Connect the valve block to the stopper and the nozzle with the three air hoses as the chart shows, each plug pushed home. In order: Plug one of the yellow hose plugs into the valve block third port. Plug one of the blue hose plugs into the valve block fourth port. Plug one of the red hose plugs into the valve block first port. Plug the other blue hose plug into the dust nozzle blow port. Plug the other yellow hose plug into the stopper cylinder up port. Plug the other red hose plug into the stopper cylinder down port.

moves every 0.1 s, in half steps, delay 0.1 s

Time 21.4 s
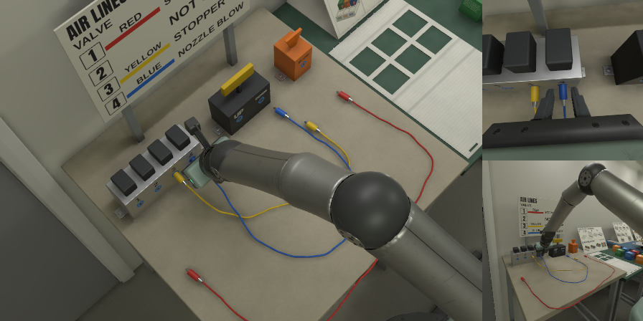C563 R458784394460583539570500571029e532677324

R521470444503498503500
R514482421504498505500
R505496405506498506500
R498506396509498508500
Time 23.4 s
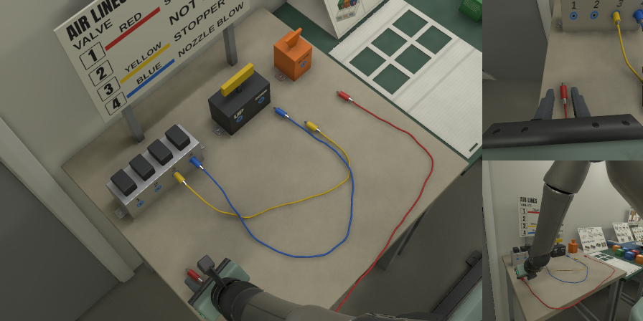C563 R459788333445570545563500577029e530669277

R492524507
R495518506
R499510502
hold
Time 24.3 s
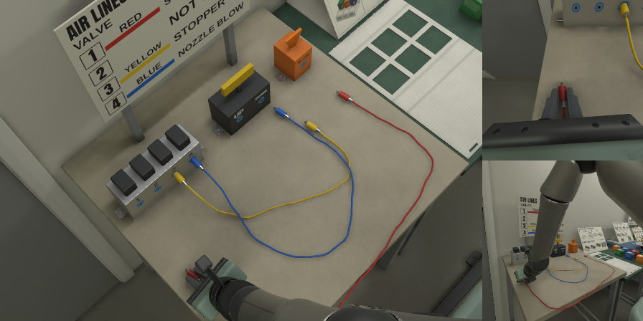C563 R457793334444570545562500578013e526673280

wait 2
R493484512
R485468526500502500500
R471462542498506499500
R459462558499508498500
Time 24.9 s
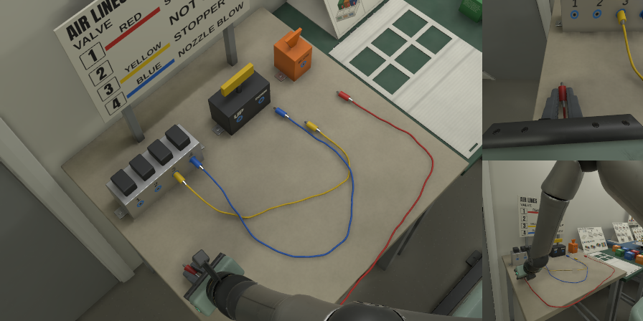C563 R456789337444570545563500578013e527672281

R452472571500510500500
R449484574500512500500
R453492566499510498500
R460496554500508500500
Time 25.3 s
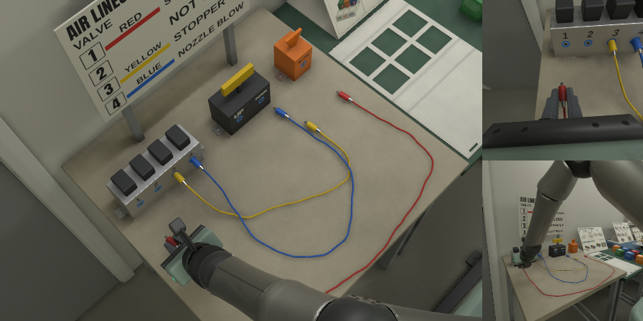C563 R445783351449571549569500573013e524676283

R468498545500506500500
R468500539
R472500531
R480502525
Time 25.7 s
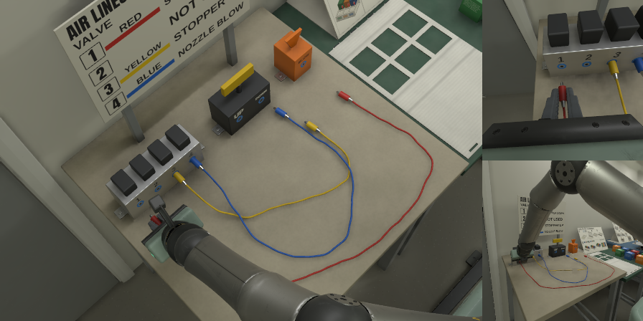C563 R437783362452571550572499570013e518684286

R487500512
hold
hold
hold
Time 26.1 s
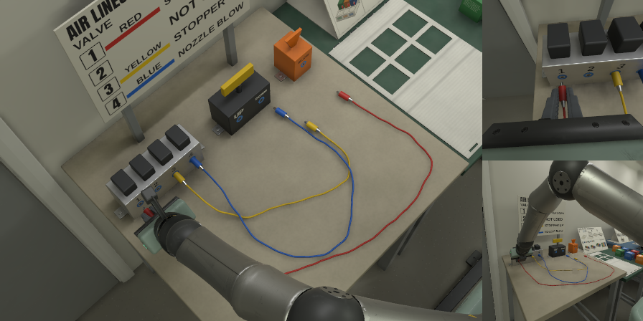C563 R434783365451571550572499570013e517686288

R497502505
R493504511
R491502511
R490500509
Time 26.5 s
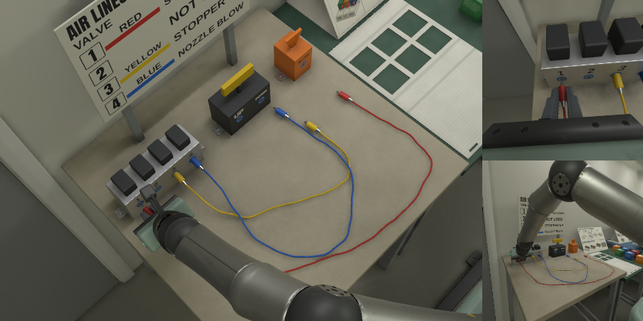C563 R433784366452572550572499570013e516687289

R491498511
R491500511
R489500512
R487500512501500502500
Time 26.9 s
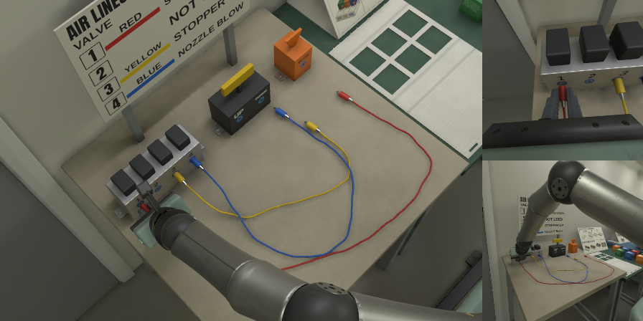C563 R431784368452572550572499570013e515688290

R488500514
R486500515
hold
hold
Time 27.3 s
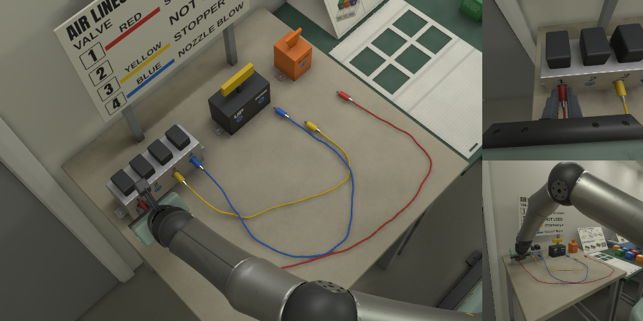C563 R430784369452572550572500570013e515689291

R495500504
R498500501
R501500498
R503500497
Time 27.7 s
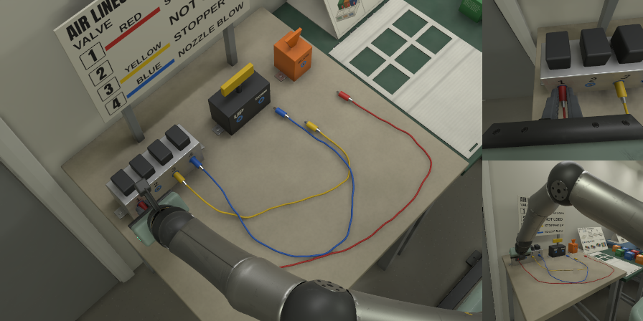C563 R430784369451572550572500570013e515689291

hold
hold
R500500500500500500500
hold
hold
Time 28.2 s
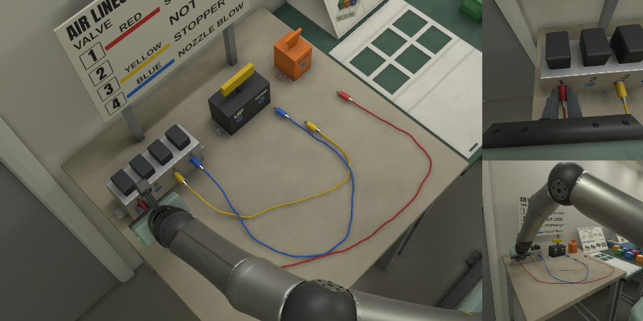C563 R430784369451571550572500570013e515689291

hold
R500500500500500500516
hold
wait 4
R513486488
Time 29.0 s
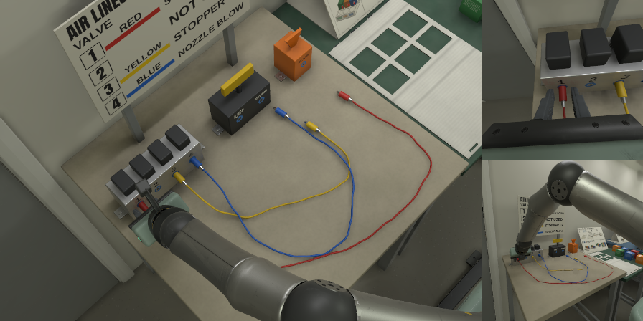C563 R430784369451571550572500570029e515689291

R529472479
R543470489
R553478511
R565490537500500500500
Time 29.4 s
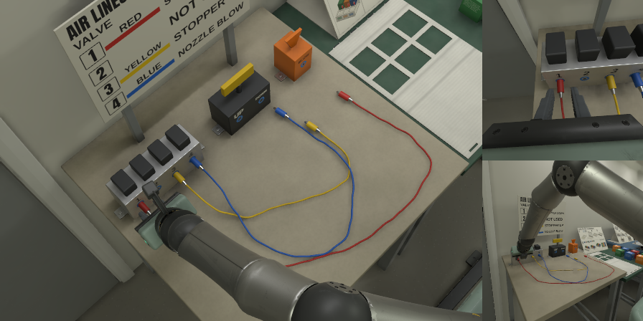C563 R436779366451571550572500570029e519682290

R571500556
R574506565
R576506565
R577506567501498502500
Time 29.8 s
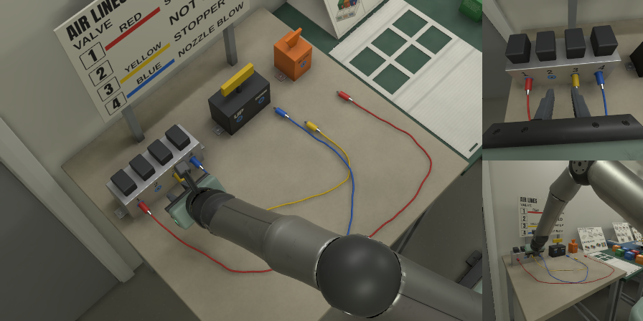C563 R451778377451571551572500570029e528673304

R577508567
R577506567
R574506565
R575506567501500502500
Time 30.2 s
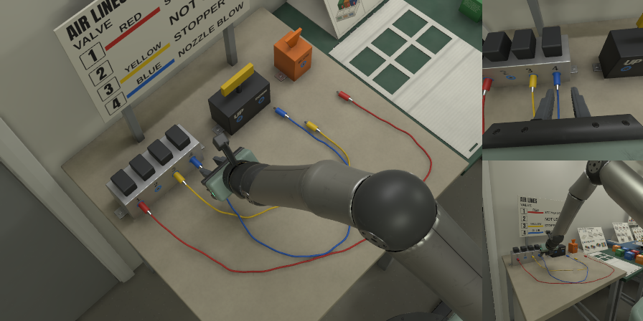C563 R468780392450570551571500570029e540669323

R577506567
R577508567502498499500
R575506567
R577508567
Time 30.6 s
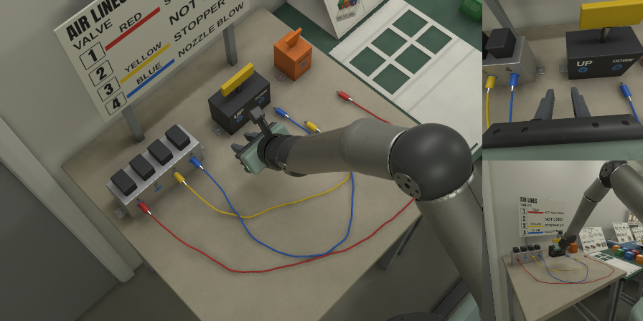C563 R484781407449569551571500571029e553668338

R576508565501500502500
R570510560
R562512554
R548512540
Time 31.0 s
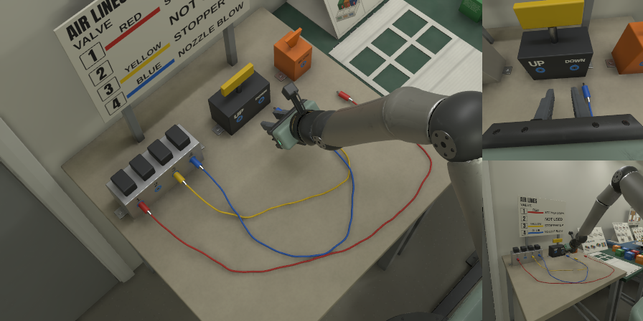C563 R500783422449569551571500571029e568671351

R531510526
R514506512
R504502505
hold
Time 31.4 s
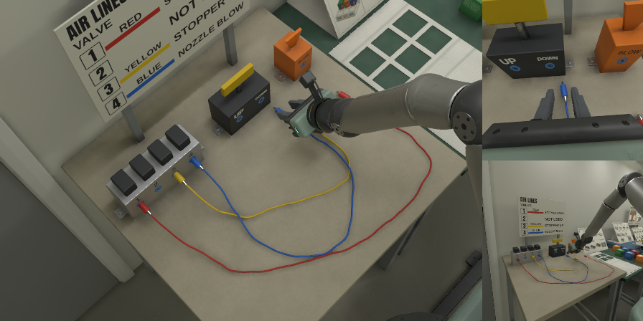C563 R508785429449569551570500571029e575673357

hold
R497510503500492500500
R492518509500486500500
R493524512500488500500
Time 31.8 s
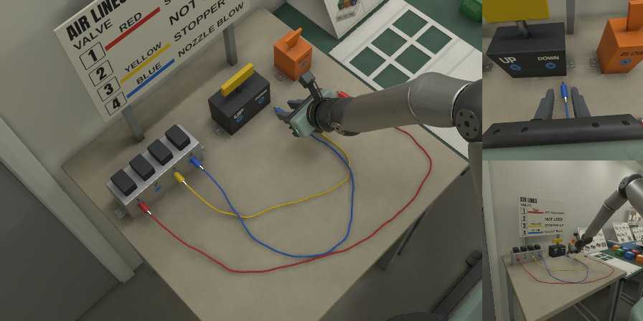C563 R507786429447569549568500574029e576675358

R490524509501490502500
R492526507
R496524507500498500500
R494514502
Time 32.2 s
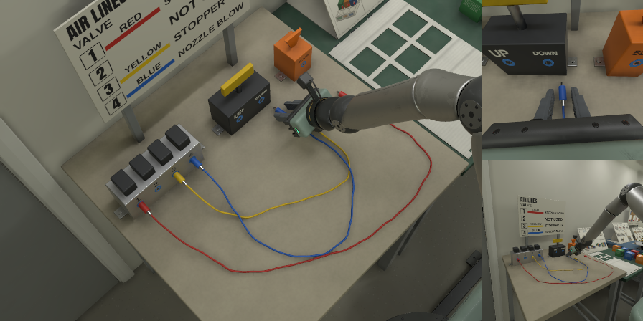C563 R505792431443568546563500577029e580681364

hold
R500500500
R500500500500500500471
hold
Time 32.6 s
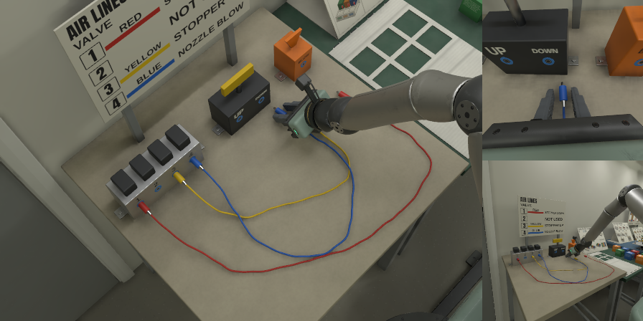C563 R505793431443568546563500578029e580683365

hold
hold
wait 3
Re483494493
Re468490485
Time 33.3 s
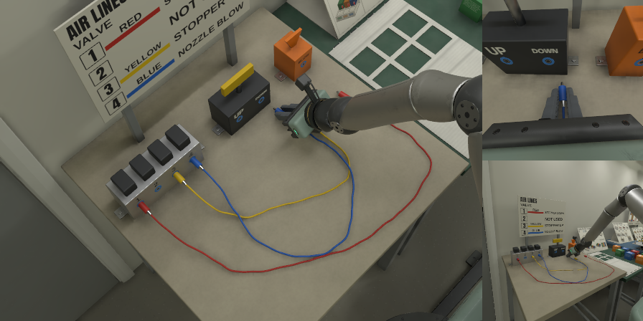C563 R505793431443568546563500578012e580683365

R500500500e463490482
Re461492482
Re459492481
Re454494478
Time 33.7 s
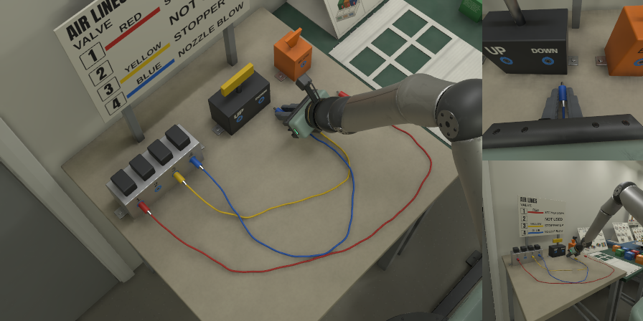C563 R505793431443568546563500578013e572681362

Re451496475
Re448498474
R501494502e453498475
R503476503500502500500e479486479
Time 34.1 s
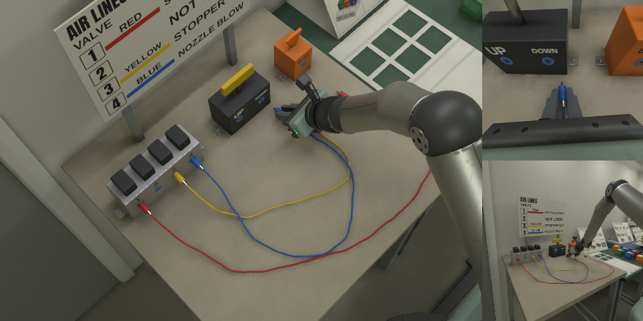C563 R505793431443569546563500578013e562680356

R506456506
R514440512499502498500
R523436520499504498500
R542450535500506500500
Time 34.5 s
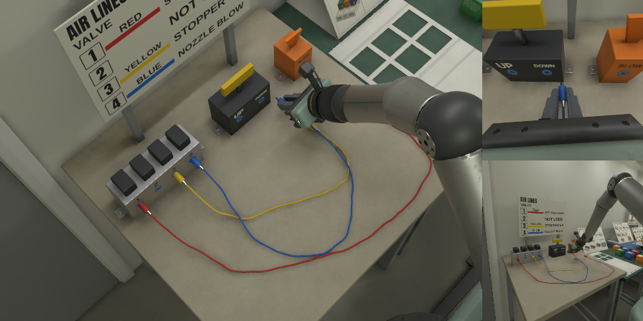C563 R507782434444569547564500577013e563675352

R557472550500508500500
R566490559498508499500
R564498560498510499500
R551512549500508500500
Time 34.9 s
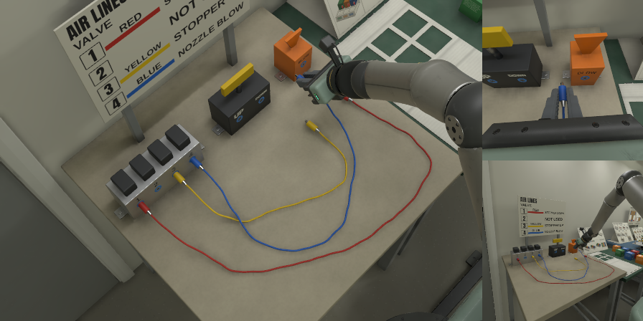C563 R519777445448570549569500573013e573672355

R530524537500506500500
R514530525
R502528514
R497518505
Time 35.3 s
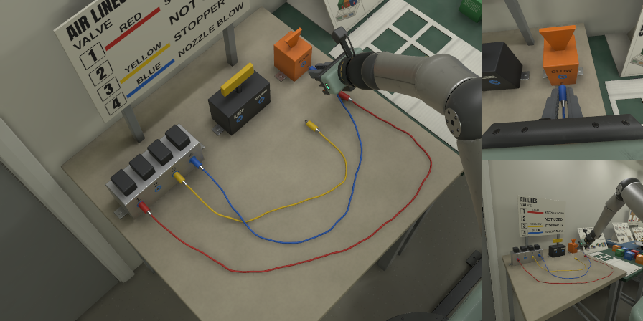C563 R525782452450570551571501570013e575678360

hold
hold
hold
R495500504
R490500509
